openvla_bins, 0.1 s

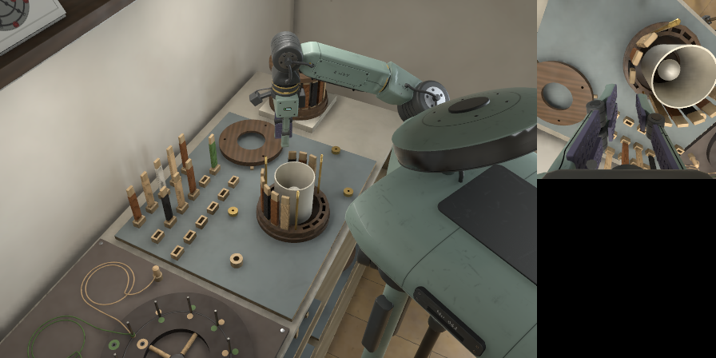R 40 -109 1270, 0 70 72, 10 71 -69, 24. Base. Camera 1916, 0 -70 -72

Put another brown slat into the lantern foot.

108 124 132 128 116 115 51 128 128 128
